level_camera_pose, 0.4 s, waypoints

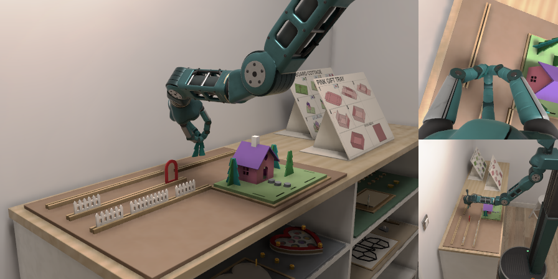R -28 275 1206, 36 80 47, 61 18 -77, 0, tips 0 -12 153, 5 3 152, -6 4 152. Base. Camera 1193, 0 23 97, 100 1 0
R493569552536580547561518423000t500500500i500500500m500500500 B500500500

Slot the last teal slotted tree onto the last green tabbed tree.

R514561545554582521519513403007t500518490i481489486m519489486
